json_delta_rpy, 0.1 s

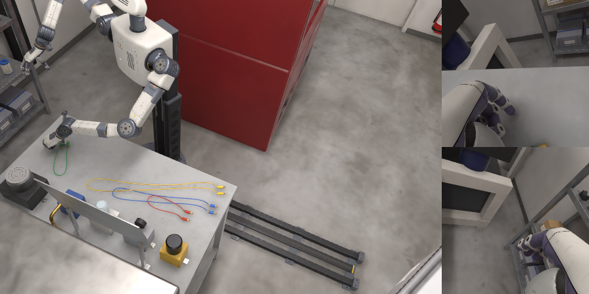R 420 -435 233, 3 9 -100, 97 -26 0, 96, tips 15 -12 123, 21 106 124, 4 106 125, -13 107 122, -28 104 102. L 571 -110 15, -9 -15 -98, -85 53 0, 45, tips 15 -5 123, 15 -87 123, 6 -44 74, -10 -40 66, -21 -39 60. Base. Camera 993 1303 1681, -50 -38 -78, -69 72 9

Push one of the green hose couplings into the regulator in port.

{"left": {"position": {"x": -0.2, "y": -0.3, "z": -2.5}, "grip": 0.42, "thumb": {"thumb_x": 0.1, "thumb_y": -0.9, "thumb_z": -0.9}, "index": {"index_x": 0.0, "index_y": 0.3, "index_z": -1.6}}}
